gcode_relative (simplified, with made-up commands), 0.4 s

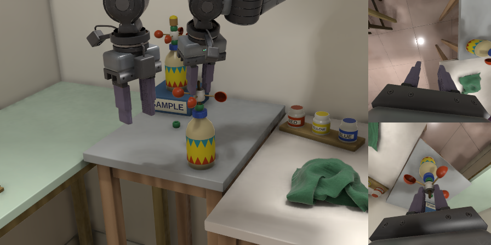R 308 -75 199, 18 -16 -97, 67 74 0, 25. L 328 154 223, 0 0 -100, -34 -94 0, 44. Base. Camera -145 859 571, 43 -81 -40, -89 -45 -4

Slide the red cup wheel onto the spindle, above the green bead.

T1 G91 G1 X0.4 Y-0.5 Z-10.5 A-0.1 B0.2 C-0.1 S38.6
